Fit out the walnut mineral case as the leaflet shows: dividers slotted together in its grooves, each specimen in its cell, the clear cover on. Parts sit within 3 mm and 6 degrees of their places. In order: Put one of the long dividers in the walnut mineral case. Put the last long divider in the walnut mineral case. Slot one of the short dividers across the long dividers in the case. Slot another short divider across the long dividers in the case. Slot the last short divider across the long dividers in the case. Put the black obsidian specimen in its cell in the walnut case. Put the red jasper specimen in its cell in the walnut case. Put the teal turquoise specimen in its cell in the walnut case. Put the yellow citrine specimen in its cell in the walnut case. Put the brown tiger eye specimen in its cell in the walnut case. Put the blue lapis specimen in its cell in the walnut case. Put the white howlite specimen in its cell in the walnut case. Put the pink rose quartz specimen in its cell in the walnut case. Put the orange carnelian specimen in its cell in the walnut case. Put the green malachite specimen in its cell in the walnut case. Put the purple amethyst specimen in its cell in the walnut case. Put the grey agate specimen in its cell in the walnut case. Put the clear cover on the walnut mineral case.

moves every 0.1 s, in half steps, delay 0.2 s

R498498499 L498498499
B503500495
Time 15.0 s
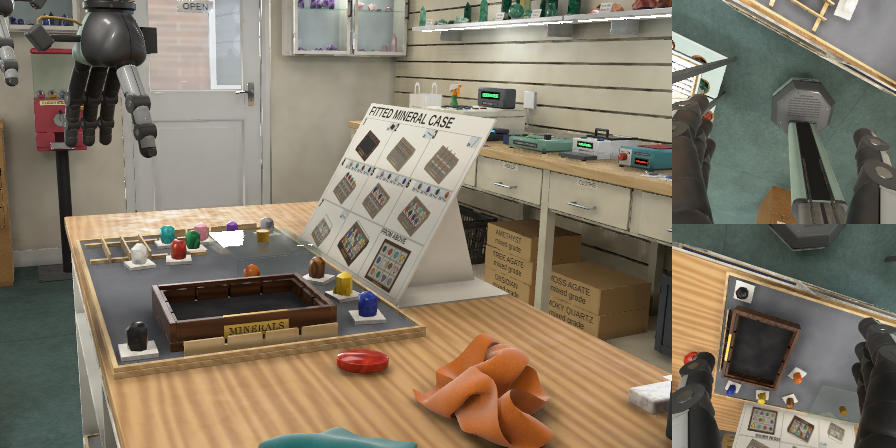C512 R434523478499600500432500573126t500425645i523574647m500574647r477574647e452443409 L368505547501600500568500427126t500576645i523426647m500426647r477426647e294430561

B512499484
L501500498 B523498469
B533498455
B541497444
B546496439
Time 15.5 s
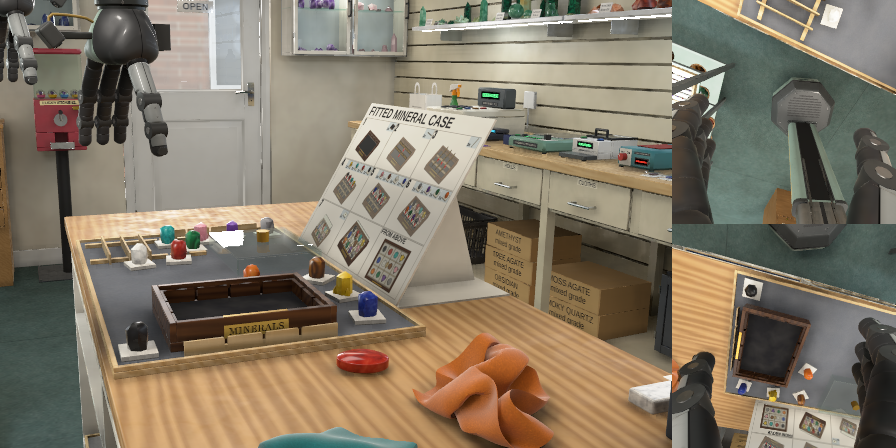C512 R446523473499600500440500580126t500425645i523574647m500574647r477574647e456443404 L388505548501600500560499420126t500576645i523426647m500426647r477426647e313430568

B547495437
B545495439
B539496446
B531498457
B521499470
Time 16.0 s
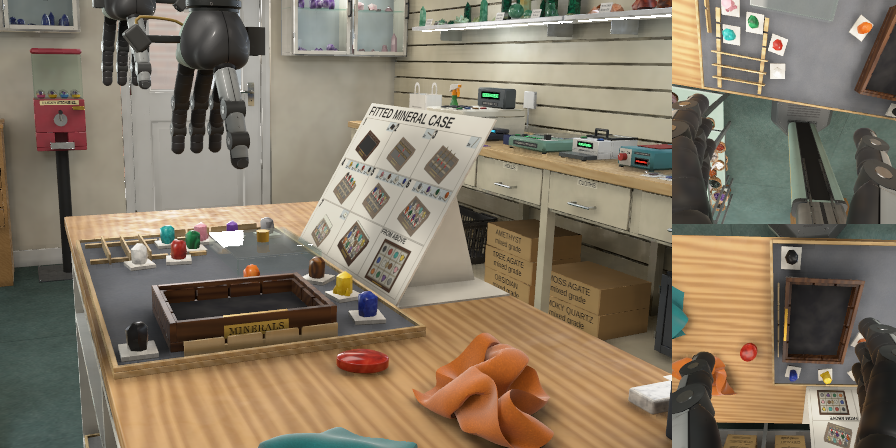C512 R470523459499600500458500591126t500425645i523574647m500574647r477574647e465443387 L429506545500600500542500409126t500576645i523426647m500426647r477426647e363430580

B510499486
hold
hold
hold
hold
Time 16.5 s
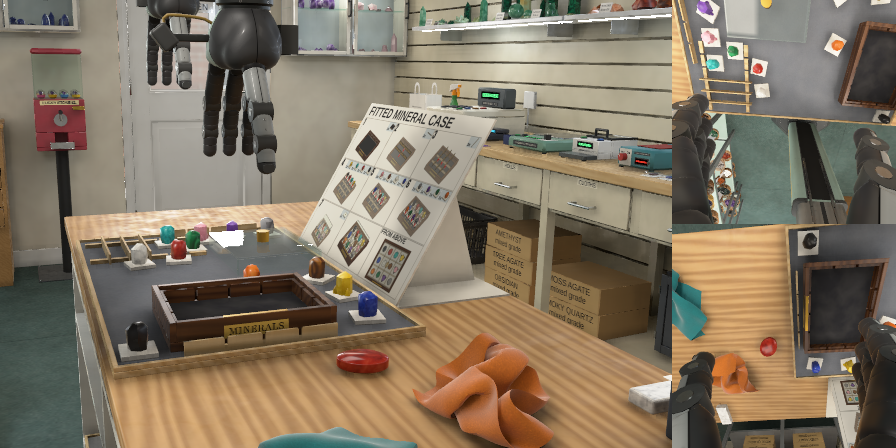C512 R475523454499600500463500593126t500425645i523574647m500574647r477574647e466443383 L438505542501600500537500407126t500576645i523426647m500426647r477426647e375430581

hold
hold
hold
hold
hold
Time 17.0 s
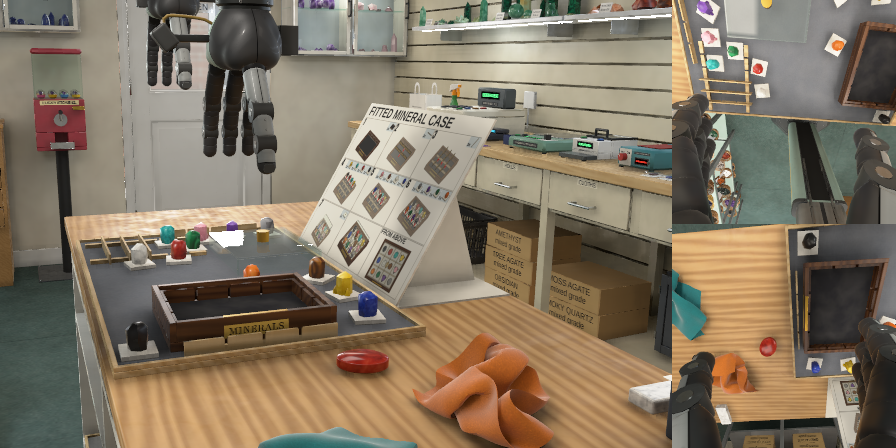C512 R475523454499600500463500593126t500425645i523574647m500574647r477574647e467443383 L439505542500600500537500407126t500576645i523426647m500426647r477426647e375430581

L501508496500498500500t500499500i500501500m500501500r500501500
L510520493500496500500t500495500i500505500m500505500r500505500e516496489
L518534486502492501500t500492500i500508500m500508500r500508500e523486477
L526546479503490500500t500490500i500510500m500510500r500510500e535492477
L528554476503488500500t500490500i500510500m500510500r500510500e549508482
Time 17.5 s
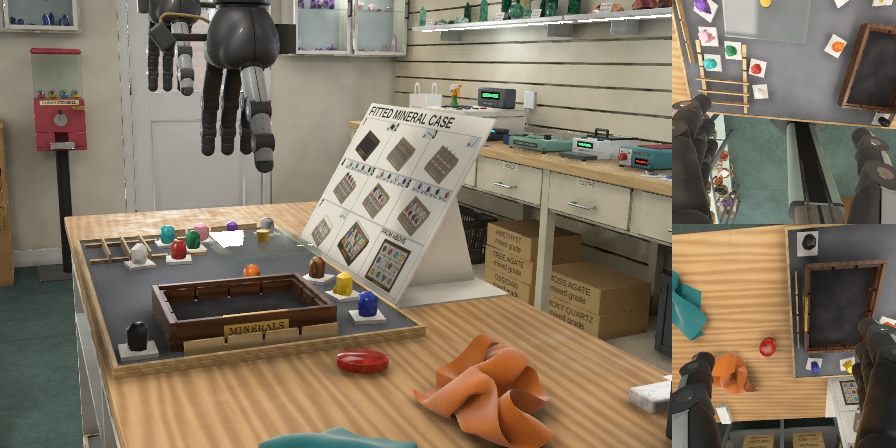C512 R475523454499600500463500593126t500425645i523574647m500574647r477574647e467443383 L441510541500600500540500409122t500571645i523431647m500431647r477431647e378429579

L528556476502486501500t500491500i500510500m500510500r500510500
L530558478502486501500t500493500i500510500m500510500r500510500
L530558478503488500500t500494500i500511500m500511500r500511500
L530558478503488500500t500494500i500511500m500511500r500511500
L528558476503488500500t500493500i500511500m500511500r500511500
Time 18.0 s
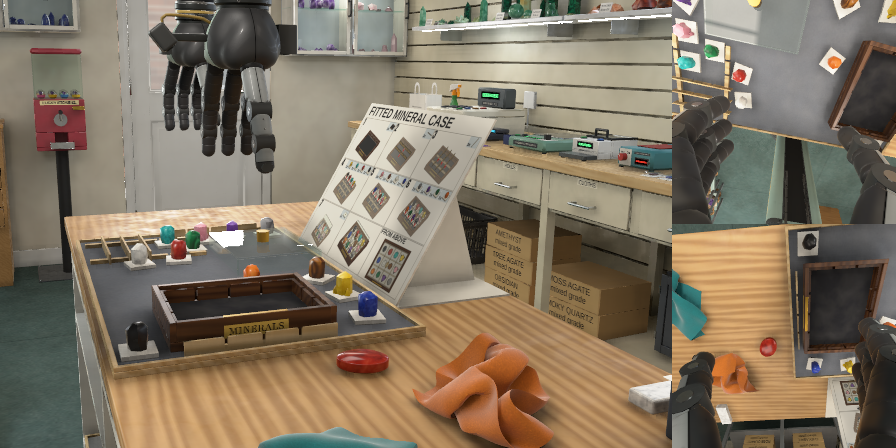C512 R475523454499600500463500593126t500425645i523574647m500574647r477574647e467443383 L450526534498600503551503414094t500559646i523447647m500447647r477447647e392433574

L530558478503486500500t500492499i500511500m500511500r500511500
L530558478503486500500t500491499i500512500m500512500r500512500
L530558478502488501500t500491500i500512500m500512500r500512500
L530558478502488501500t500490500i500512500m500512500r500512500
L530558478503486500500t500490500i500505500m500505500r500505500e548534464
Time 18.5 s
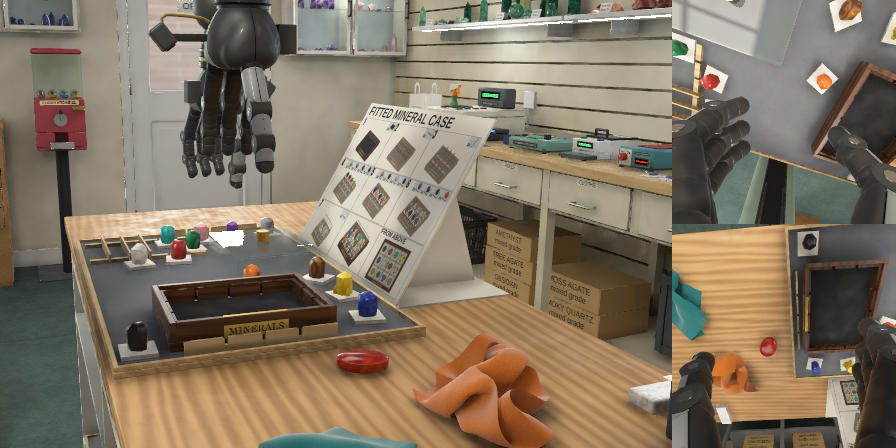C512 R475523454499600500463500593126t500425645i523574647m500574647r477574647e467443383 L459542528496600504561506421066t500548645i523464647m500464647r477464647e406442568

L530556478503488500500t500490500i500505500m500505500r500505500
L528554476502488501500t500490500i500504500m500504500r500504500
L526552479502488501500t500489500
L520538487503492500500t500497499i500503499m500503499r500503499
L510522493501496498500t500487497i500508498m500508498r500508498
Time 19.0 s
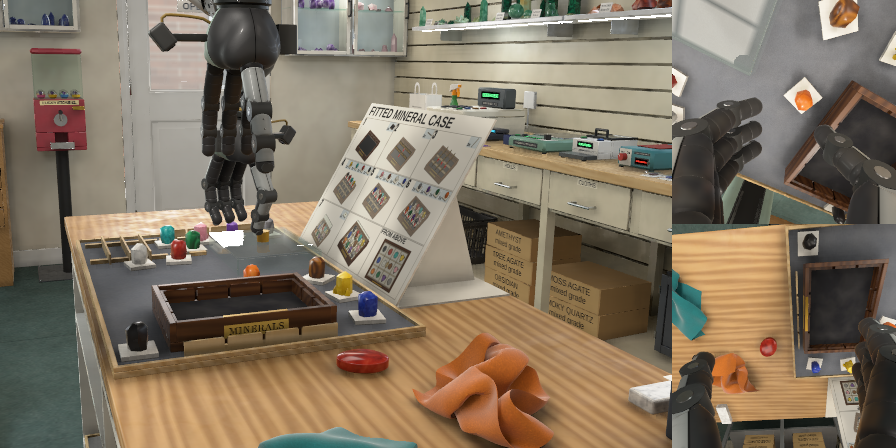C512 R475523454499600500463500593126t500425645i523574647m500574647r477574647e467443383 L467558521493600506570509429044t500535645i523473647m500473647r477473647e418453558

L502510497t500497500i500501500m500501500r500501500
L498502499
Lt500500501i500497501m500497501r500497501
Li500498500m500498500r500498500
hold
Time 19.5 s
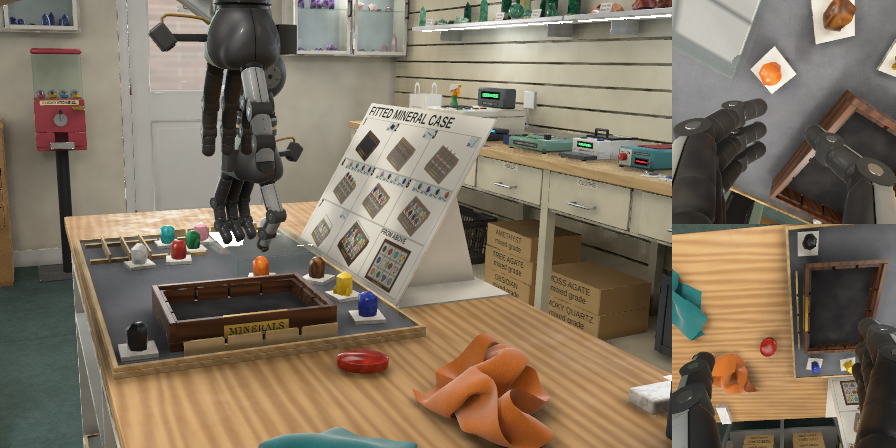C512 R475523454499600500463500593126t500425645i523574647m500574647r477574647e467443383 L469562520494600506572509431036t500528645i523475647m500475647r477475647e420455557

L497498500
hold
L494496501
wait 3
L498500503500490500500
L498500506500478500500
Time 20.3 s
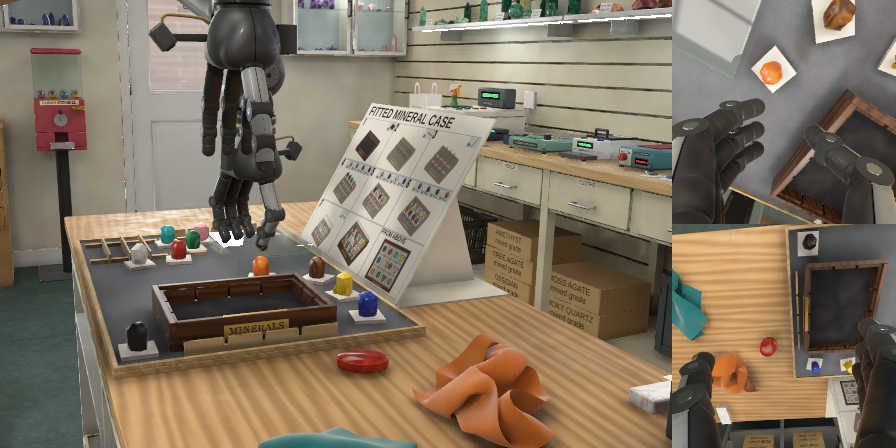C512 R475523454499600500463500593126t500425645i523574647m500574647r477574647e467443383 L469561520494600506572509431036t500528645i523474646m500474646r477474646e420455557

L500500510500464500500
L500500513500450500500
L501502516500442500500
L501502518500438500500
L501502518500436500500
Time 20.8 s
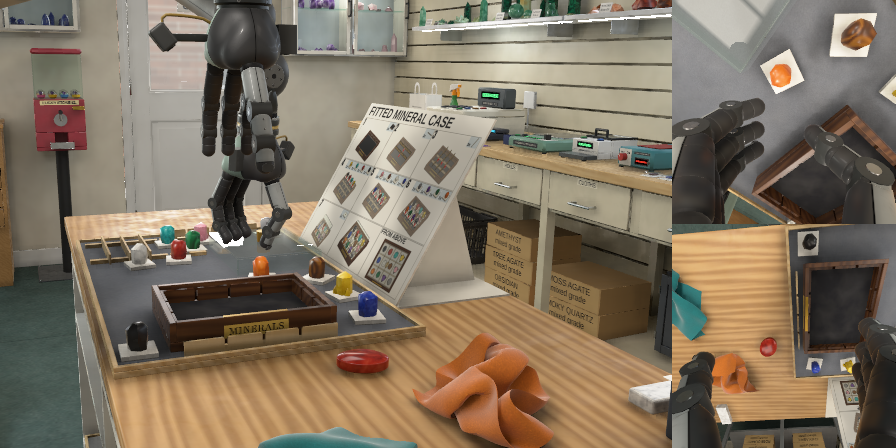C512 R475523454499600500463500593126t500425645i523574647m500574647r477574647e467443383 L469562523492600504590509457036t500528645i523474646m500474646r477474646e420459560

L501502518500438500500
L502504517500438500500
L502502517500438497500e492516517
L499502517501438498500e491508515
L501502518500438500500e491498511
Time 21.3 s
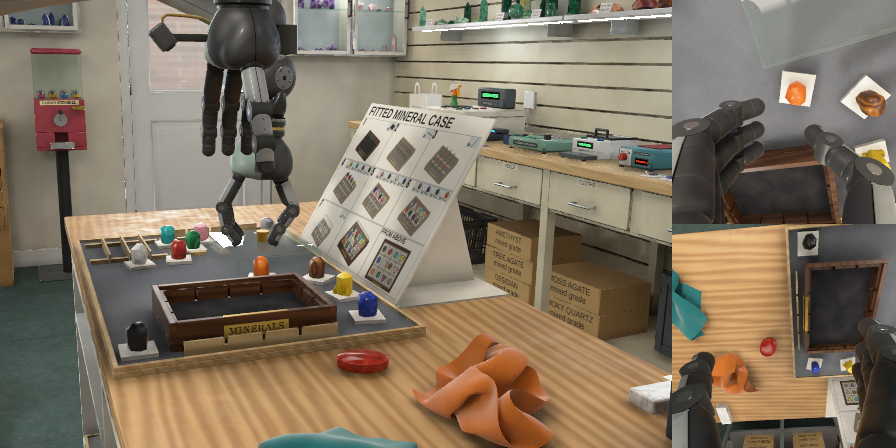C512 R475523454499600500463500593126t500425645i523574647m500574647r477574647e466443383 L471563527491600498598509516036t500528645i523474646m500474646r477474646e417464566

L501502516498440499500e491500511
L502502514501446498500e492510514
L500502510500458500500
L500500507500474500500
L498498503500488500500
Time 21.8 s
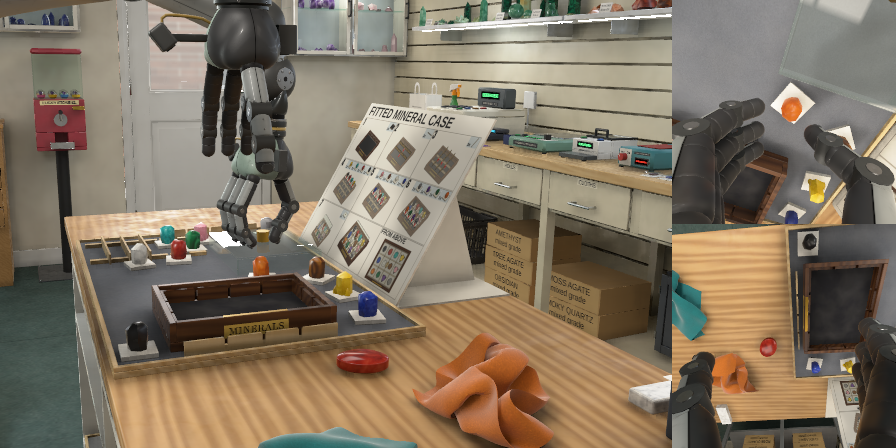C512 R475523454499600500463500593126t500425645i523574647m500574647r477574647e466443383 L472564532494600494575509565036t500528645i523474646m500474646r477474646e414465570

L497498500
hold
hold
L497512500
L497526500
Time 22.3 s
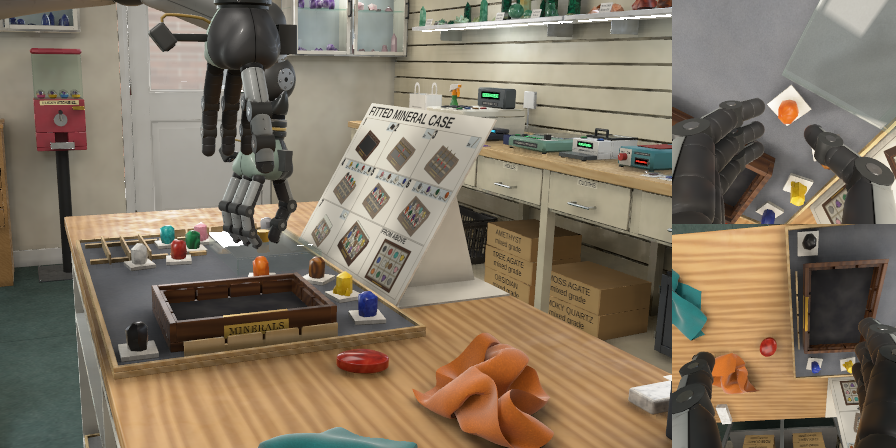C512 R475523454499600500463500593126t500425645i523574647m500574647r477574647e466443383 L472564532494600493570509571036t500528645i523474646m500474646r477474646e414466571

L500536500
L500536500
L497530500
L497520500
hold
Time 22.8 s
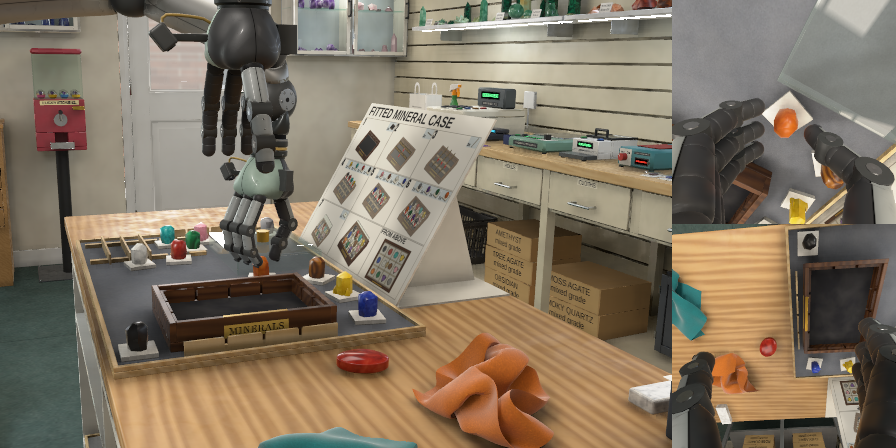C512 R475523454499600500463500593126t500425645i523574647m500574647r477574647e466443383 L472573533494600493570509571036t500528645i523474646m500474646r477474646e416471570

hold
L497498500
hold
Lt500491500m500510500
Lt500490500m500510501
Lm500510500
Lm500507500
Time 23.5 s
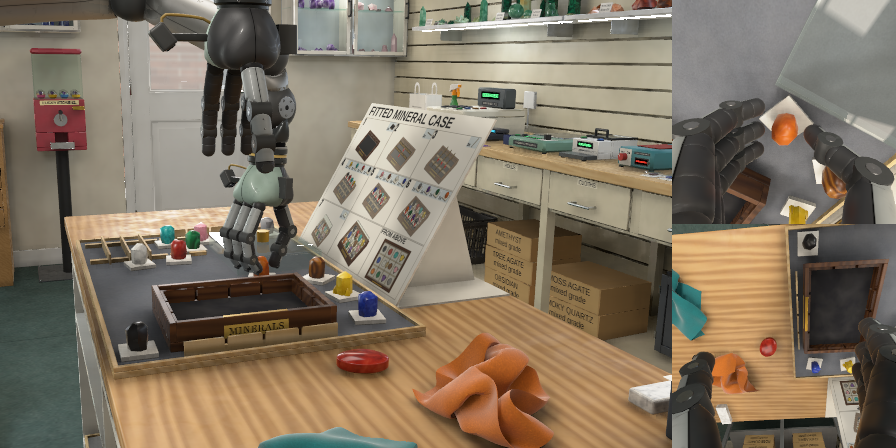C512 R475523454499600500463500593126t500425645i523574647m500574647r477574647e466443383 L472574533494600493570509571024t500523645i523474646m500480647r477474646e416472570

Lt500495499m500509498
Lt500492499m500513497
Lt500490498m500514496
Lt500488497m500515495
Lt500486496m500517493
Lt500485495
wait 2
L496488499
L494476498
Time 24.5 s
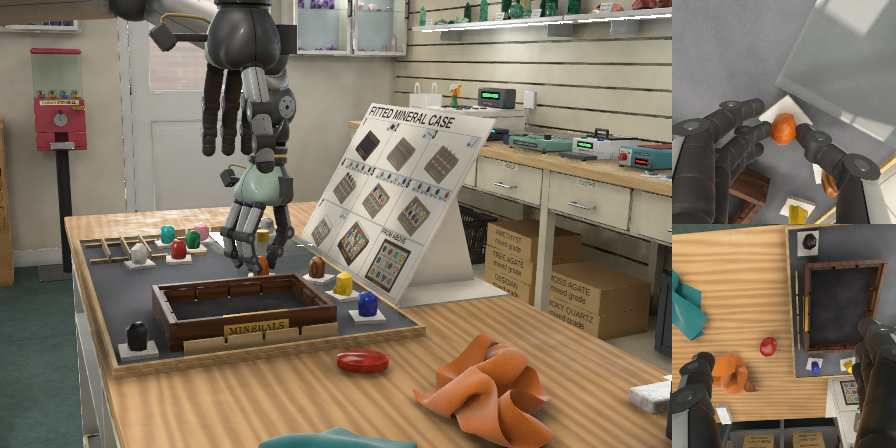C512 R475523454499600500463500593126t500425645i523574647m500574647r477574647e466443383 L472574533494600493570509571018t500518646i523474646m500482648r477474646e416472570

L486476492
L472488484
L459502478
L451512472
L460516477500498500500
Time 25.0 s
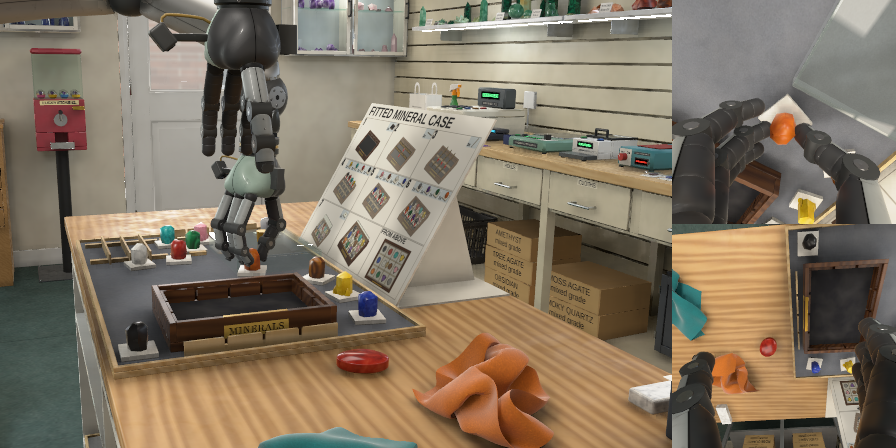C512 R475523454499600500463500593126t500425645i523574647m500574647r477574647e466443383 L467571529494600493570509571018t500518646i523474646m500482648r477474646e413470573

L474514485
L486510492
hold
hold
R503508487e496496492 L497498500t500500499m500504499
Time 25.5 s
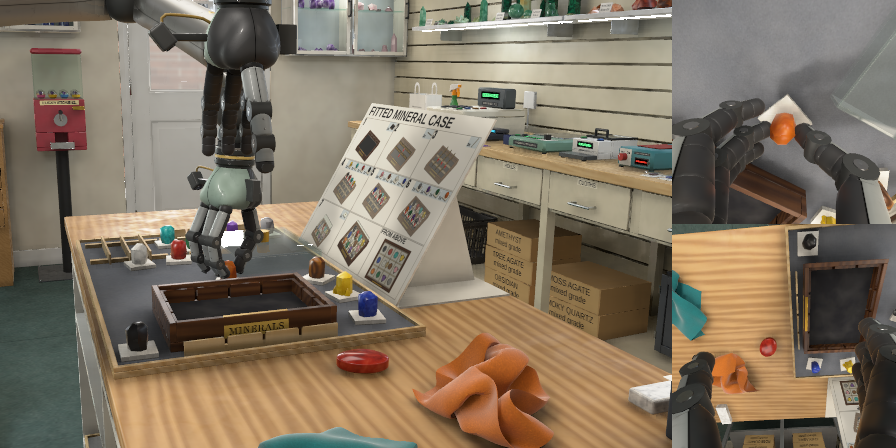C512 R475523454499600500463500593126t500425645i523574647m500574647r477574647e466443383 L461574526494600493569509572018t500518646i523474646m500482648r477474646e412472574

R509520469e489492479 Lt500500499m500501500
R520538445e480492460 Lt500499500m500501500
R528554424e476498449 L498498499t500499500i500499500m500499500r500499500
R533560414e482520441 Lt500499500i500498500r500498500
R534564410500500497500e489542439 L498496499t500501500i500498500r500498500
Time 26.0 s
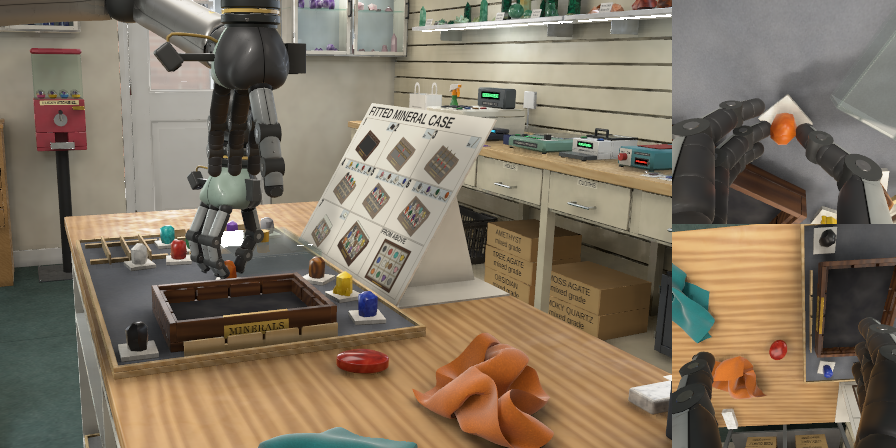C512 R479531443499600500463500593126t500425645i523574647m500574647r477574647e462442374 L461574526494600493569509572021t500520646i523474646m500481649r477474646e412472574

R533564412e489548441 L498484499t500503500i500496500m500497499r500496500
R531558420 L499468494501502498500t500504500m500496499
R523542440 L504452478501510498500t500504499i500499500r500499500
R512526461 L510444455502518497500t500504499m500497499e521462466
R503510482e500516493 L519458429504528495500i500502500m500499499r500502500e538466441
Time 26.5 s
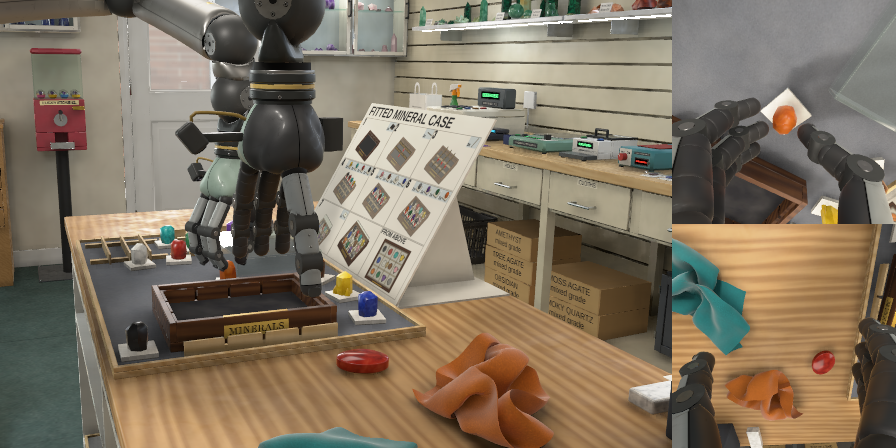C512 R489548420499600500462499593126t500425645i523574647m500574647r477574647e459453359 L462566522495600494573508568029t500524646i523470647m500476648r477470647e412468573

L526480407505538494500i500502500r500502500e550482425
R499498502 L530498399505540494500i500503500r500503500e553494415
L527506405503538492500i500503500r500503500e546500417
L519512429502528494500i500503500r500503500e533504434
L510512457501518496500t500499500i500503500m500501500r500503500
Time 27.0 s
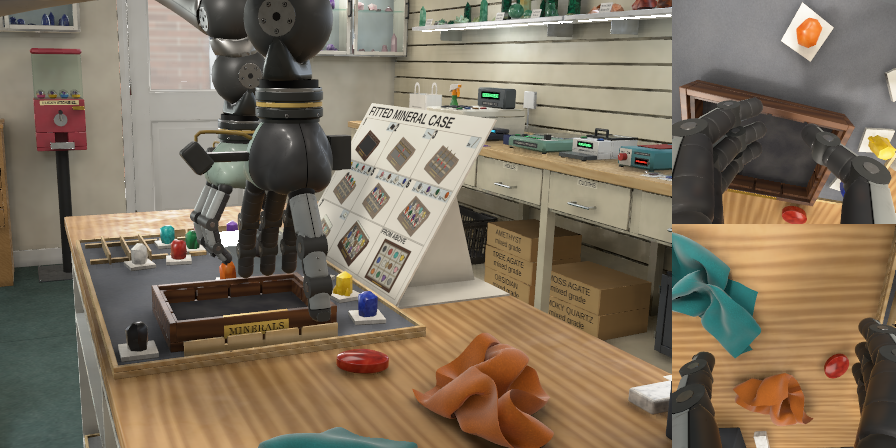C512 R489550419500600500462500593126t500425645i523574647m500574647r477574647e458455357 L469563499499600499590501543032t500526645i523473646m500476647r477473646e424463553

L502506484
L497500498498502499500
Li500501500r500501500
hold
hold
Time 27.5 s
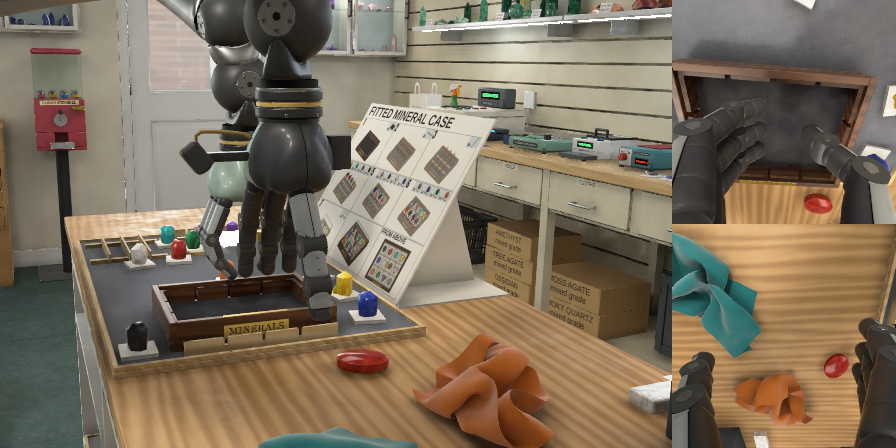C512 R489549419500600500462500593126t500425645i523574647m500574647r477574647e458455357 L470565493501600499594500535030t500525645i523476646m500477647r477476646e427464548

hold
hold
R494496501
hold
hold
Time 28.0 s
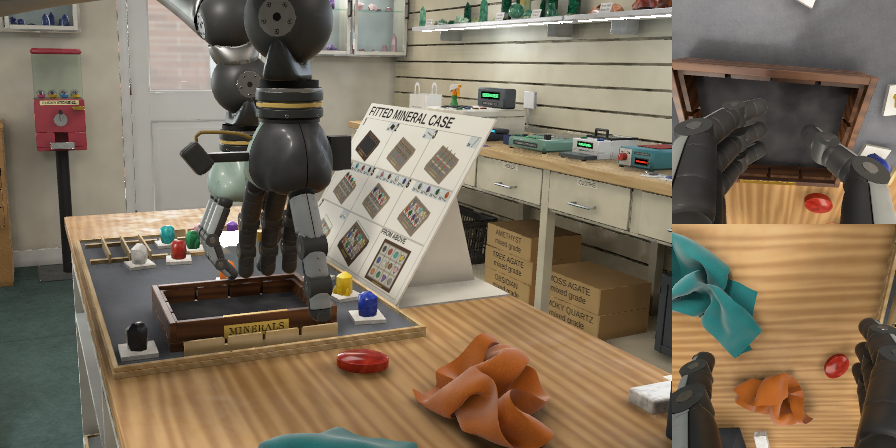C512 R489549419500600500463500593126t500425645i523574647m500574647r477574647e458455357 L470565493501600499594500535030t500525645i523476646m500477647r477476646e427464548

hold
L497502500
L497508500
L497518500
L496528502
L496534502
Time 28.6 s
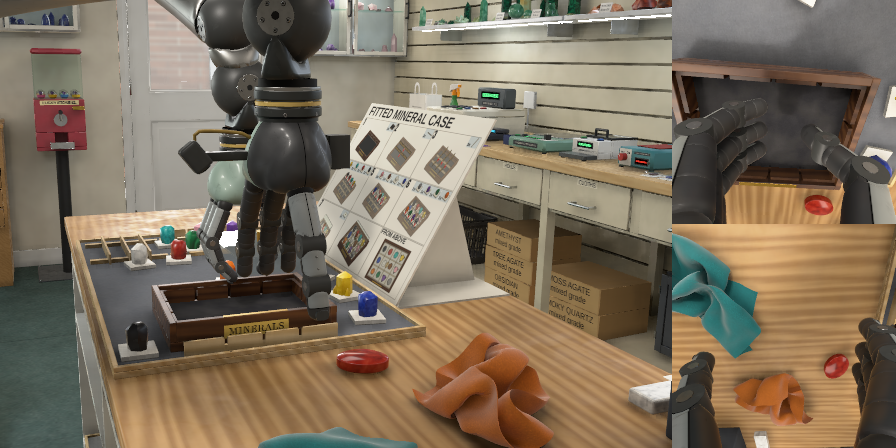C512 R489549419500600500463500593126t500425645i523574647m500574647r477574647e458455357 L470568493501600499594500535030t500525645i523476646m500477647r477476646e427465548

L498530503
L496520505
L494510508
L490504513
L491500515
